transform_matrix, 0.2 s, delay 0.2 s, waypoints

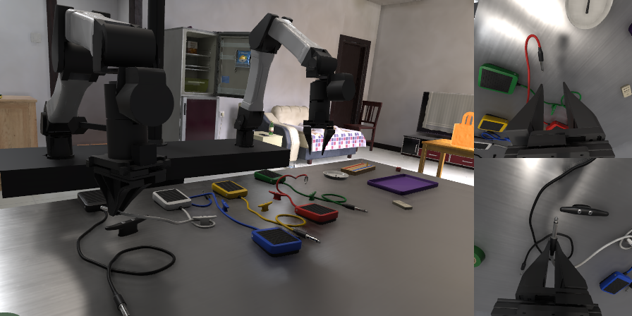R 521 -286 876, 5 3 -100, -27 96 1, 9. L 366 339 900, 12 -3 -99, 70 71 6, 32. Camera 1053 -434 1088, -80 57 -22, 56 82 7
right matrix: -0.962 -0.269 0.054 0.521 -0.268 0.963 0.027 -0.286 -0.059 0.012 -0.998 0.876; gripper: 0.009
left matrix: -0.703 0.702 0.117 0.366 0.704 0.710 -0.030 0.339 -0.104 0.061 -0.993 0.900; gripper: 0.032

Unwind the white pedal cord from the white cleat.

right matrix: -0.984 -0.166 0.064 0.505 -0.160 0.983 0.095 -0.239 -0.078 0.084 -0.993 0.926; gripper: 0.000
left matrix: -0.862 0.478 0.170 0.419 0.480 0.876 -0.031 0.327 -0.164 0.055 -0.985 0.900
